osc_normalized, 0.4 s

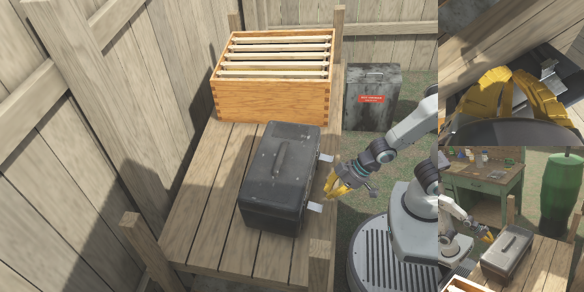R 394 106 77, 60 19 -78, 11 94 31, 1. Camera 397 867 1104, 30 -65 -70, -95 -26 -17

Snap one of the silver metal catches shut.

[-0.007, 0.167, -0.155, -0.029, 0.076, 0.120, 0.98]
